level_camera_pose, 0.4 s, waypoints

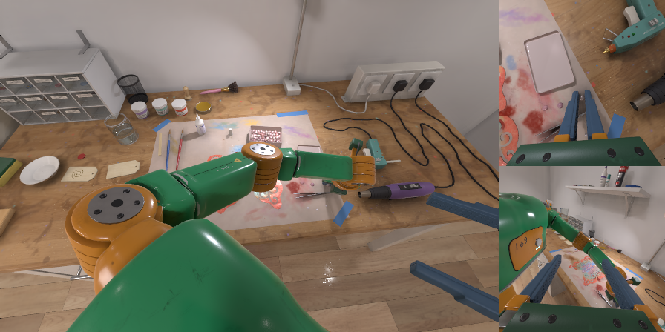R 206 223 60, -79 22 57, 57 -7 82, 80. L 245 531 300, 13 91 40, 95 0 -30, 11. Camera 546, 0 83 56, 100 0 0
R551556265421522557557493582080 L561633325513591540595500470011

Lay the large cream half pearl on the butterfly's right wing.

R551556265421523557557493582080 L555627328514591539594500465009
